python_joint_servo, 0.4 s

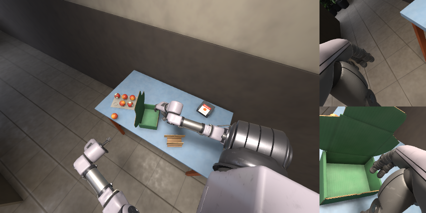R joints -19 28 115 8 -61 32, 393 -410 222, 0 1 -100, 96 -28 0, 79, tips 15 0 125, 25 93 126, 5 94 125, -11 40 67, -27 38 60. L joints 29 -17 59 159 52 -169, 623 -8 191, 0 0 -100, -100 0 0, 96, tips 15 12 123, 26 -105 124, 5 -106 125, -16 -106 122, -40 -102 103. Torso joints 701. Base. Head -60 58. Camera 195 -59 980, 27 -45 -85, -86 -51 0
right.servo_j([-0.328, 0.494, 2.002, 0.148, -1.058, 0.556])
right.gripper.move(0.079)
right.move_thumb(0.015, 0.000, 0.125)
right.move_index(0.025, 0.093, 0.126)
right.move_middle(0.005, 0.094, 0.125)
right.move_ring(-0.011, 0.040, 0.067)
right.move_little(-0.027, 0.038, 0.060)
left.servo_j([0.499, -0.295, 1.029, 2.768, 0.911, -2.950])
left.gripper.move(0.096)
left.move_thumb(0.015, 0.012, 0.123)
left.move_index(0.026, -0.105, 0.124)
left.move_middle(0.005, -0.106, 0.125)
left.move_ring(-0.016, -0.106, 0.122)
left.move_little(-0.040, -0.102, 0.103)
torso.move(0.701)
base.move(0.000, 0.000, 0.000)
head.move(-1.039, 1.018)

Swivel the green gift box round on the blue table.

right.servo_j([-0.195, 0.203, 1.832, -0.215, -1.124, 0.730])
right.gripper.move(0.046)
right.move_thumb(0.015, 0.017, 0.124)
right.move_index(0.023, 0.076, 0.126)
right.move_middle(0.005, 0.076, 0.125)
right.move_ring(-0.011, 0.039, 0.067)
right.move_little(-0.027, 0.038, 0.061)
